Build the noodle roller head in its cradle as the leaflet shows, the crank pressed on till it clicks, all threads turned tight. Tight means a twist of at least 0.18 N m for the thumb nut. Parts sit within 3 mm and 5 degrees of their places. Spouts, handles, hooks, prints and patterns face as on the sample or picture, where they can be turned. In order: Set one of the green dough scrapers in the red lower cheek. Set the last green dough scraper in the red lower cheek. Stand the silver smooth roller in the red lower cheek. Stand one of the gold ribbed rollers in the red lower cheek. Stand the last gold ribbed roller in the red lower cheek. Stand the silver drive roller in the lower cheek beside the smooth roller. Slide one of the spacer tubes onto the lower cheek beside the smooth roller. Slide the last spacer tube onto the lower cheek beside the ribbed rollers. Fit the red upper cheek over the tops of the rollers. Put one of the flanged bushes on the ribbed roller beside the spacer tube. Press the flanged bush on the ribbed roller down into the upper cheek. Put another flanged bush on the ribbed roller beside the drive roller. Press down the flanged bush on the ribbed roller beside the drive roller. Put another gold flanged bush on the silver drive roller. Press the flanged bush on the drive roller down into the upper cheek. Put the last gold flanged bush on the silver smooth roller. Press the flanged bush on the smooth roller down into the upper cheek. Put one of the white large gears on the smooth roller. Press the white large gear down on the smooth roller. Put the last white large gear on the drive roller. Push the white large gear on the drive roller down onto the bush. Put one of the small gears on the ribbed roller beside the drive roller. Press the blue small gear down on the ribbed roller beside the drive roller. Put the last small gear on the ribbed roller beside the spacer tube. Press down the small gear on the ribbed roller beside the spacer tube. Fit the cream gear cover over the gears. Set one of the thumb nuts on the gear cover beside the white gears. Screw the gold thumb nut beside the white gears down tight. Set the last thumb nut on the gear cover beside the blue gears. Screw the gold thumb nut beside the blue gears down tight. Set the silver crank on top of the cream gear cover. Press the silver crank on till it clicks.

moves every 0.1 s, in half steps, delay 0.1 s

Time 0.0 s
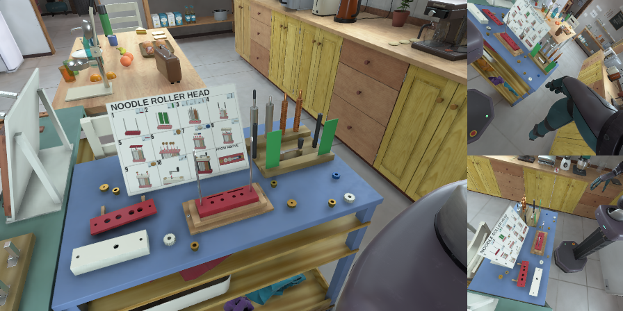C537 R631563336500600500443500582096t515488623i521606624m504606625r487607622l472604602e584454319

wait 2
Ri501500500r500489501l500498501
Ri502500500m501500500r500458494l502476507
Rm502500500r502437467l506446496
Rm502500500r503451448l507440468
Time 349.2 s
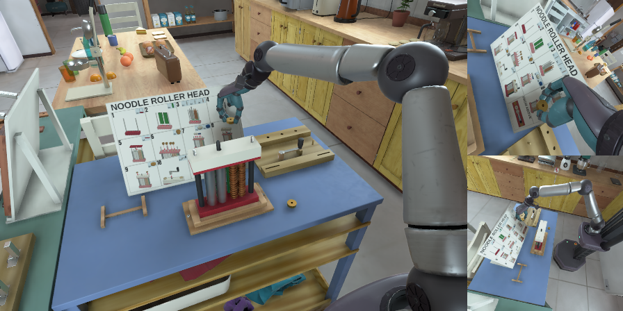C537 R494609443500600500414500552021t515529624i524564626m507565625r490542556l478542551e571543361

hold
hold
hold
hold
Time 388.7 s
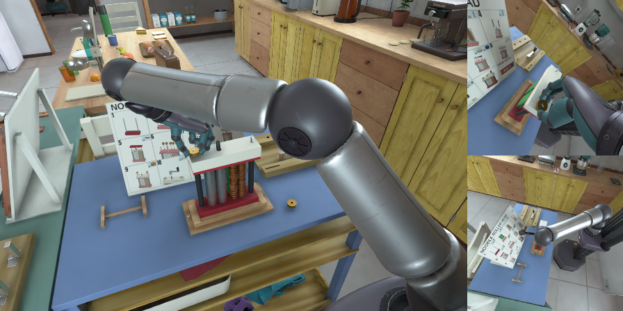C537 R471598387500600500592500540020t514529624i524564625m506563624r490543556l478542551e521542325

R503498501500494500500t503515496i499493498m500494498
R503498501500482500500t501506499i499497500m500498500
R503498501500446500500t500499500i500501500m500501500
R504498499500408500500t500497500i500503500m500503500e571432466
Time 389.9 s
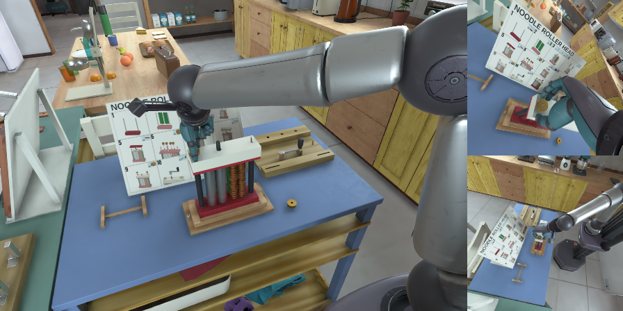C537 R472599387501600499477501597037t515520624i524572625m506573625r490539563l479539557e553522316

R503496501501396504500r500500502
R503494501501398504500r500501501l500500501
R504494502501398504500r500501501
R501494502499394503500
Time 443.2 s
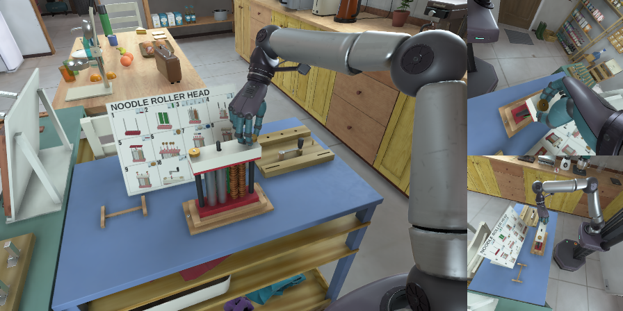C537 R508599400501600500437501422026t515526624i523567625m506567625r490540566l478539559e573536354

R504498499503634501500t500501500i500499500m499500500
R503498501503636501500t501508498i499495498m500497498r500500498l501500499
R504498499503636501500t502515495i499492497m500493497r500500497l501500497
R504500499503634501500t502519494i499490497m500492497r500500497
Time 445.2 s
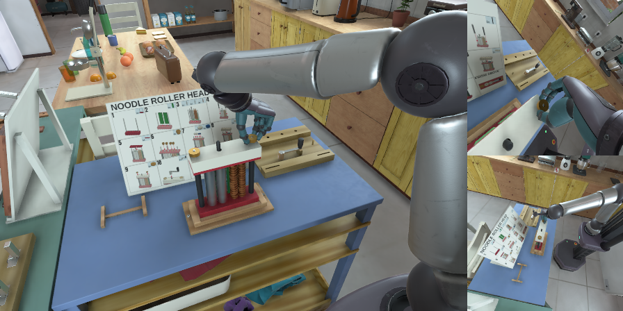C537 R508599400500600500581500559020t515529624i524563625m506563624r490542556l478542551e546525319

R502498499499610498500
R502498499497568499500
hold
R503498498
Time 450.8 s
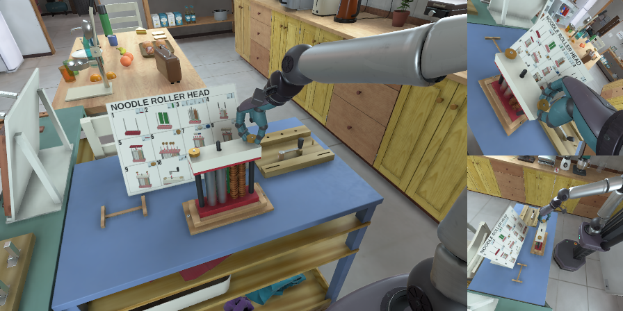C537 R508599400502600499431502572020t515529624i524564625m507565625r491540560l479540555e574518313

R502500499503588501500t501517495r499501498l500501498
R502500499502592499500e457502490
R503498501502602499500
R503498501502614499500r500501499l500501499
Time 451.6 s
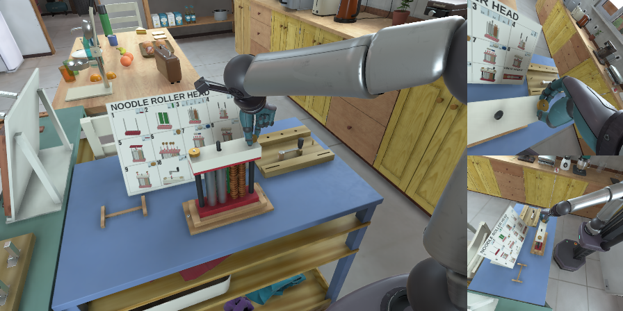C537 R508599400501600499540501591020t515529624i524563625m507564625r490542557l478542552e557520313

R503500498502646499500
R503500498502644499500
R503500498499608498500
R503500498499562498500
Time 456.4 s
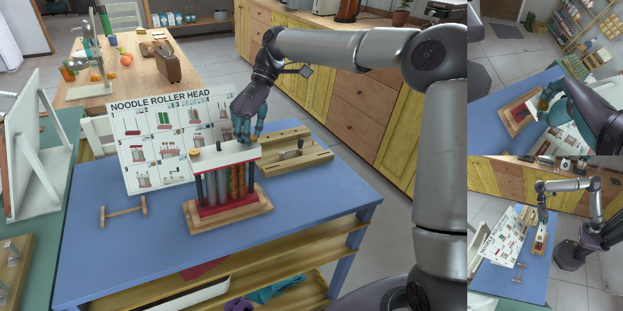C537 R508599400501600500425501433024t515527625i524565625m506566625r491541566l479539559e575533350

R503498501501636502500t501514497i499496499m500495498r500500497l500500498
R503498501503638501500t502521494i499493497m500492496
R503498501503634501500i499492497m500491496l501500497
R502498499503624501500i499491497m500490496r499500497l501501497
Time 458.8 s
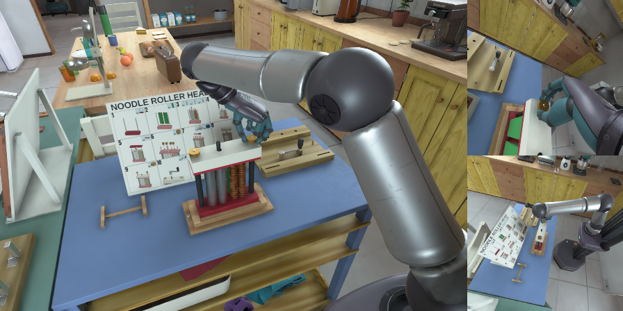C537 R508599400501600500600499497020t515529624i524563625m507565625r490543556l478542550e533535329

R503498498
R503498498500498500500t501515495i499494498m499492497
R503498498500492500500t500506499i500498500m500497499
R503498498500482500500t500499500i500501500m500501500
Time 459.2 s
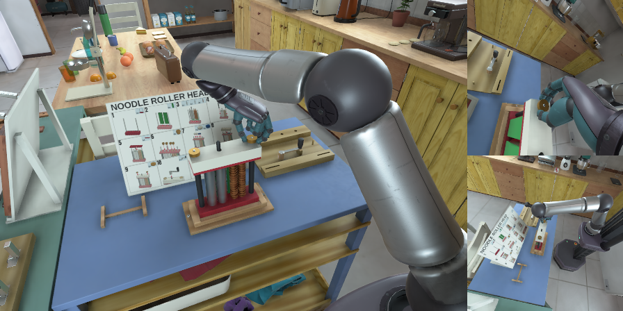C537 R508599400501600500600499495020t515529624i524563625m506565625r490543556l478542550e533535329

R503498498498448501500t500497500i500503500m500503500
R503498498498410501500t499496500i500505500m500505500
R503498498498380501500t499493500i500507500m500506500r500499502l500499501
R502498496501366502500t500494500r500498506l501498505
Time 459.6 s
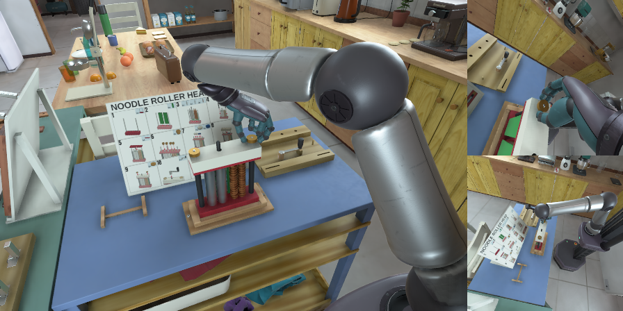C537 R508599400501600499598499519027t515525624i524566625m506568625r490543556l478542550e536532325

R501498497501360502500t500497500i499504500r500499504l500498504
R501498497501360502500m500501500r500499503l501499505
R501498497500360500500t500501500r501498504l501499504
R501498497500362500500l501499504
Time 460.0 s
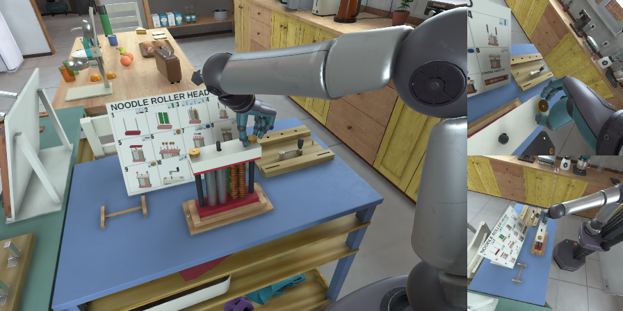C537 R508599400501600499558500582037t515520624i524572625m507572625r490541561l478540555e553522314

R501498497501372502500r500500502l500500502
R503498498501386502500r500501502l500500501
R502498499502398503500e551492493
R503498501501406502500i501500501
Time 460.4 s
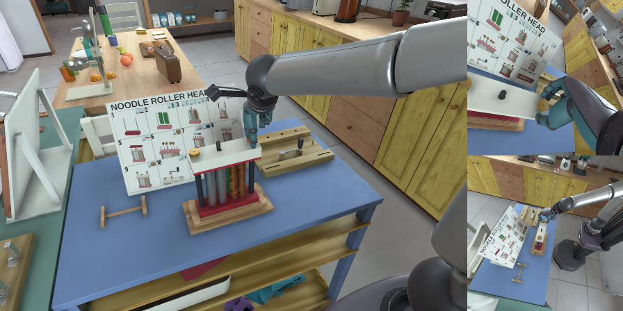C537 R508599400502600498487502599037t515521624i523573625m507573625r490540565l479539559e567518309

R503498501499410503500e538500521
R503498501499410503500e536504534
R503498501499406503500
R503498501499402503500
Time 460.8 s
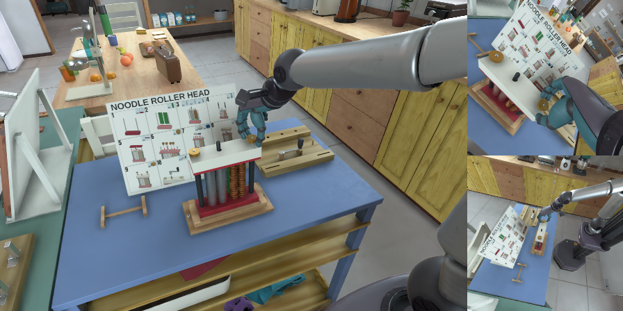C537 R508599400502600499439502580037t515521624i524573626m507572625r490540566l479539559e573518311

R500498500499396503500
R500498500499384503500
R500496500499372503500e530538619
R503496501499364503500
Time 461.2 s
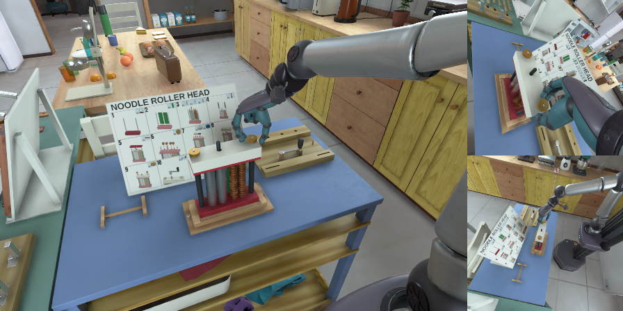C537 R508599400502600499406502533037t515521624i524573626m507572625r490540566l479539559e577520322

R504496499498362504500
R504498499498362504500
R504500499498362501500
R504502499498362501500
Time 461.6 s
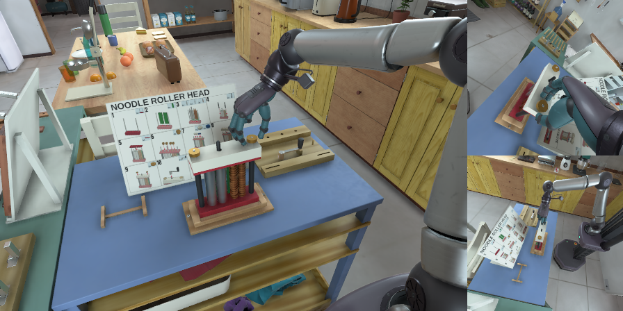C537 R508599400501600500410501457037t515521624i524573626m507572625r490540566l479539559e579529344

R504502499499372498500
R502502499499410498500
R502500499499452498500
hold
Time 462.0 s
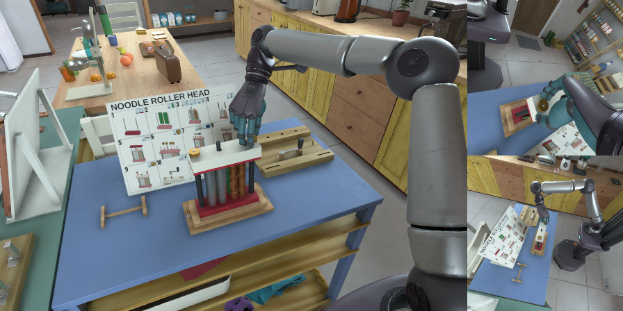C537 R508599400500600500461500408037t515521624i524573626m507572625r490540566l479539559e572542360

hold
hold
Rt500501500i499497499m500499500
R502500499502506499500t500511500i499493499m500489500
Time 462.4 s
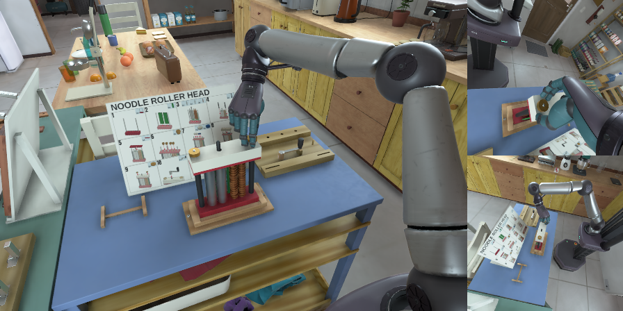C537 R508599400500600499468500405037t515521624i524573626m507572625r490540566l479539559e570543361

R502498499502518499500i500494500
R503498498502554499500t500505500m500495500
R503498498500592500500t500499500i500496501m500501500
R503498498500620500500t501504499i500499500m500497499
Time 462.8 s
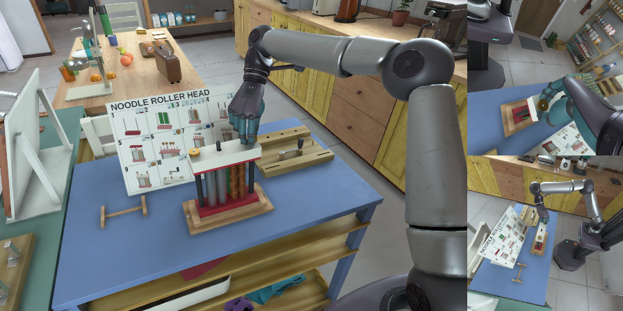C537 R508599400501600500452501412023t514527625i524566626m507565626r490540566l479539559e572542360

R503498498500632500500t502512497i499496499m499493498r500500498l500501499
R503498498500636500500t503520494i499493497m499490496r500500497l501500497
R503500498503636501500t503521493i499491497m499490496l501500497
R501498497503636501500i499491497m500490496r500500497l501500497
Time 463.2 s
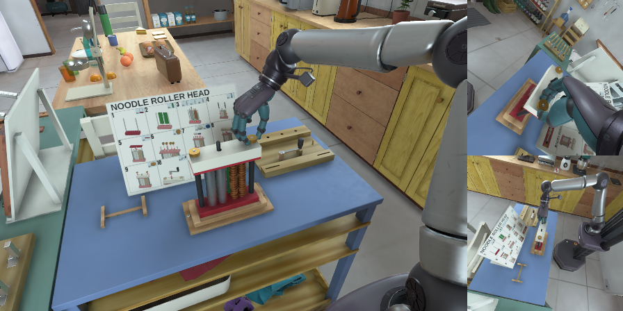C537 R508599400502600499406501467020t514529624i524565625m506564625r491540563l479539557e580530344

R501498497503634501500r500500497
R502498499503626501500l500500498
R503498498503618501500r499500497l500500498
R502498496503608501500
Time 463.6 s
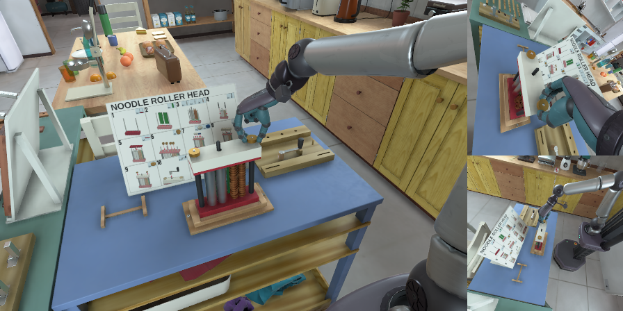C537 R508599400502600499408502540020t514529624i524564625m506563625r491540560l479539554e578520323

R501500497503600501500r500501497l500501498
R501500497503594501500e471494452
R501500497503592501500
R501498497502592499500r499501499l500501499e461500477
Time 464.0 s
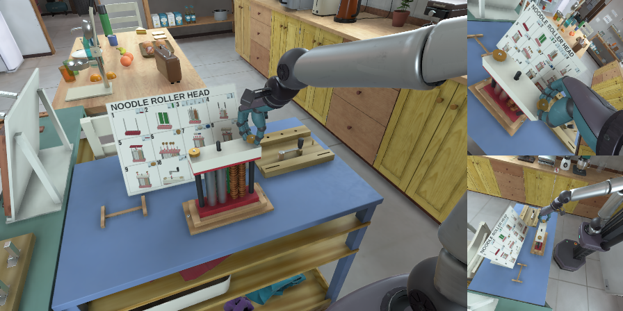C537 R508599400501600499445502583020t515530624i524565625m506563625r490541557l479540552e574518312

R500498500502594499500
R500498500503602498500
R500500500503614498500t502519494r500502499l500501499
R500498500503626498500
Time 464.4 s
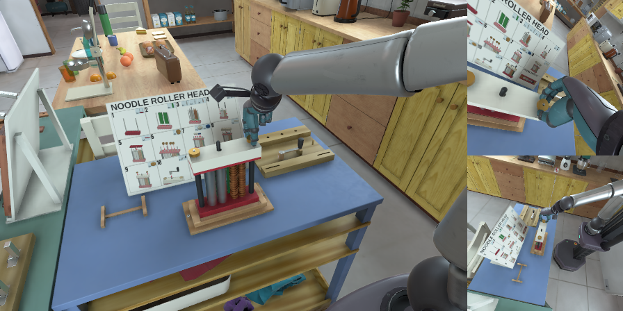C537 R508599400500600498496502600020t515530624i524565625m506563625r490542557l478541551e568518309

R503498501503634498500
R503498501502636496500
R503500501502636496500
R503500501501636497500
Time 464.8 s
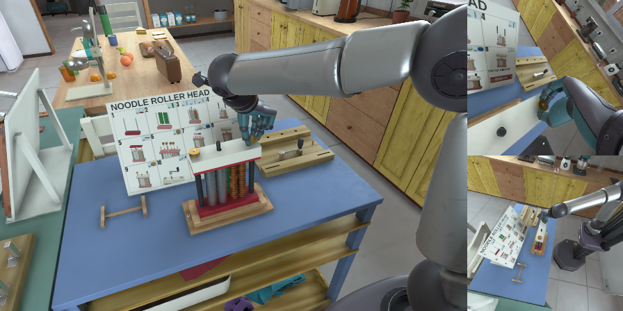C537 R508599400500600499565501576020t514529624i524564625m506563625r490543556l478542551e555522316

R502500499501636497500
R502498499501614497500
R503498498501572497500
R503498498
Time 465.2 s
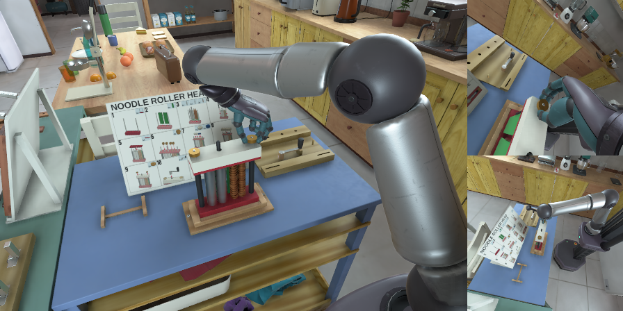C537 R508599400500600500599500514020t514529624i524564625m506563625r490543556l478542551e539531327

hold
hold
hold
R504500499500494500500t502515495i499494498m500493497
R504500499500480500500t501505499i500498499m500498499
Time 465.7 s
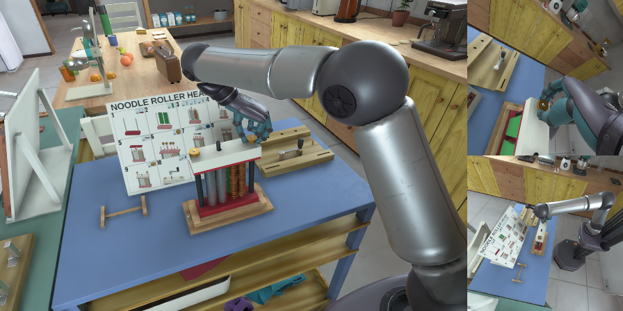C537 R508599400501600500600499506020t514529624i524564625m506563625r490543556l478542551e536533329

R504498499500444500500t500499500i500501500m500501500
R504498499498408501500t500497500i500503500m500503500
R503498498498380501500t500496500i500505500m500505500
R503498498500368500500t500494500i500507500m500509500r500498504l500498504
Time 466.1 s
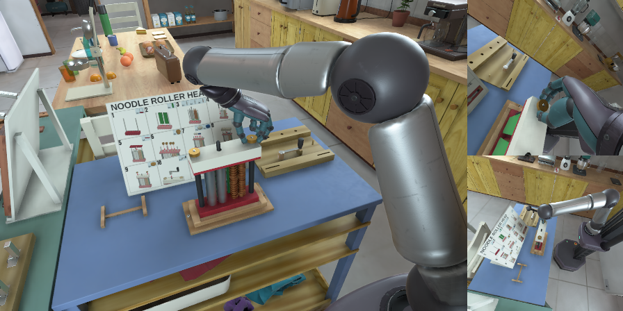C537 R508599400500600500595500531024t514526624i524566625m506565625r490543556l478542551e541529325

R501498497500364500500t500494500m500507500r500499503l500499503
R501498497500364500500t500497500r500498506l501498506
R501498497500366500500r500500504l501500503
R499498496501372502500r500500504l500500503
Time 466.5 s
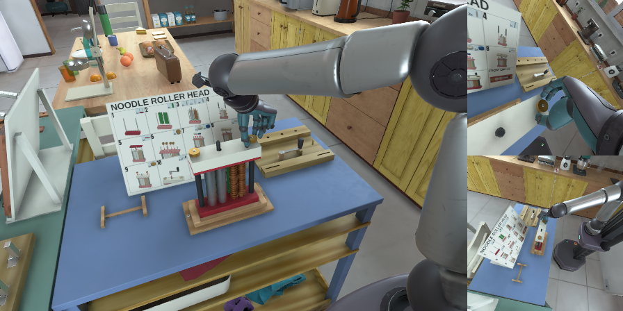C537 R508599400501600499548501588038t514520624i524573625m506573625r490541560l478540555e556521315

R501500497501382502500i500500501r500500502l500500502
R503500498501394502500m500499500r500500502
R503500498501404502500r500500502e544496498
R502500499499408503500l501500501
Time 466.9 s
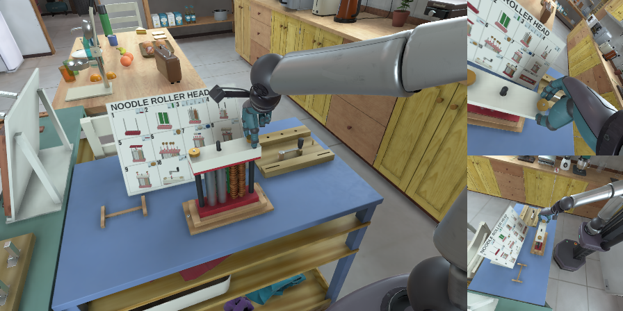C537 R508599400502600499480501598038t514520624i524573625m506573625r490541564l478540558e568518309

R503500501499410503500r500499501e537502528
R501500502499410503500i500499500r500499501l500499501
R501498502499432503500l500499501
R500498500499458503500
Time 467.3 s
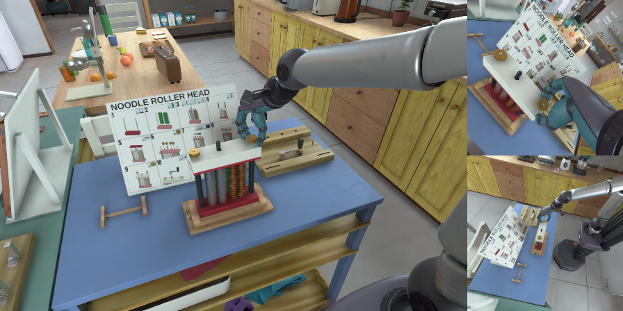C537 R508599400502600500434501575037t514520624i524573626m506572625r490540566l479539559e574518312

hold
hold
hold
hold
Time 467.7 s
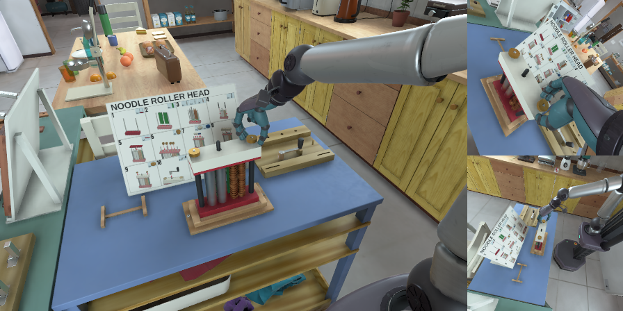C537 R508599400501600500422501562037t514520624i524572626m506572625r490540566l479539560e575518315

R503500498500508500500t501508500i500491500m500492500
R503500498500518500500t501512500i500489500m500489500
R502500496500540500500t500510500i500494500m500495500
R502500496500562500500t500499500m500498500
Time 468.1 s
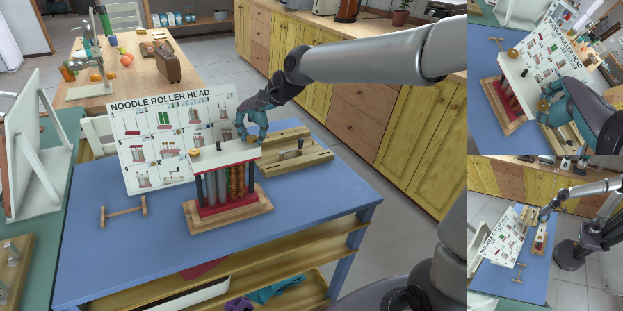C537 R508599400501600500424501565024t515527624i524566626m507566625r490540566l479539560e575518314

R502500496500580500500t501510497i499493498m499495498r500500499l500500499e473496470
R502500499500588500500t503521493i498487496m499488495r500500497l501500497
R502500499502592499500t504529488i497483494m499484493e461500485
R504500499502596499500t504528489r500500497l501501497
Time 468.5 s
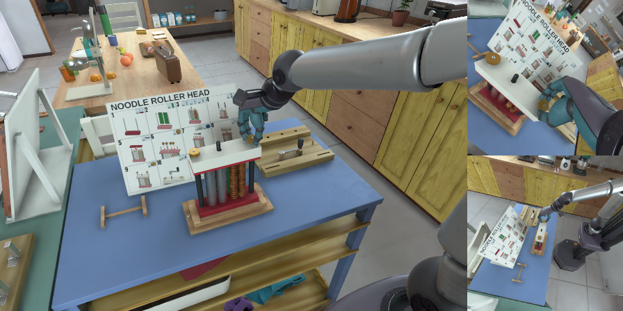C537 R508599400501600499454501589020t515529624i524563626m506565625r490540565l479539558e572518310

R504500499503608498500t504528489i497484494m499484493r500500497l501501497
R506500501503622498500r500500497
R506500501502634496500m500484493r500500497l500500498
R504498499501640497500r500500497l500500498
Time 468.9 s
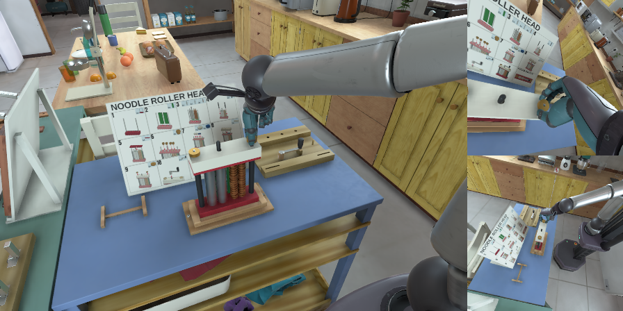C537 R508599400500600499512501599019t516530624i524563625m505564625r490540561l479540555e564519311

R504498499501640497500t502527489i498485495m500486494l500500498
R506498498501640497500
R505498497501640497500t502526490i498486495m500487494r500501498l500501499
R505498497501636497500t502525491i498487496m500488495
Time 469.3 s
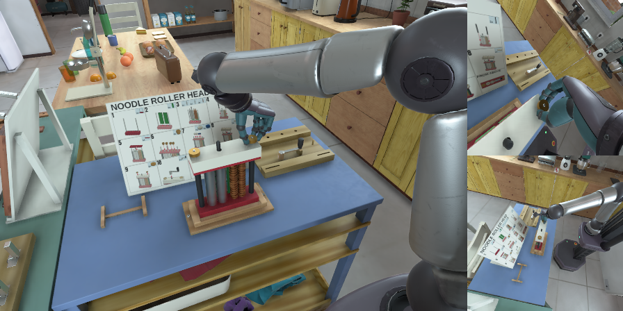C537 R508599400500600500579500561019t516529624i524562625m506563625r490540558l479540552e548525320

R503498498499600498500l500501499
R503498498499556498500t501525491i498488496r499501499l500501499
Rt502524492
Rt502520494i498490497m500490496r499502499
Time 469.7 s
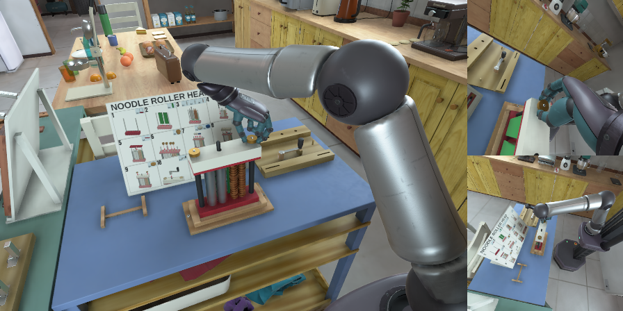C537 R508599400501600500600499504019t515529624i524562625m506564625r490541557l478541551e536533330

Rt502522492i497489496m500489495
Rt502521493i497490497
R503498498498496501500t501512497i499494498m499494498
R503498498498490501500t500501500i501499500m500499500r500499500
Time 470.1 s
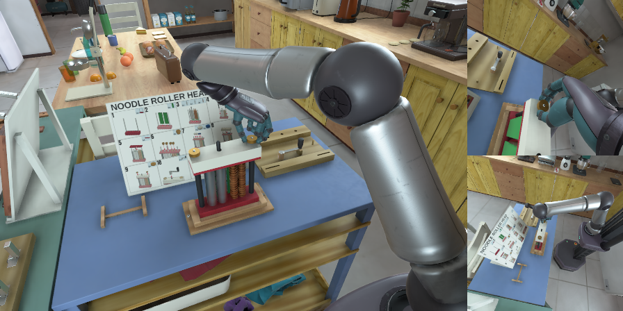C537 R508599400501600500600499501019t515529624i524562626m507564625r490543556l478542551e536534330

R503500498498466501500t500498500i501502500m500502500
R503500498499428503500t500497500i500504500m500504500
R502500496499392503500t500493500i500511500m500509500r500499502l500499501
R502498496500372500500t499492500i499509500m500507500r500499504l500499504
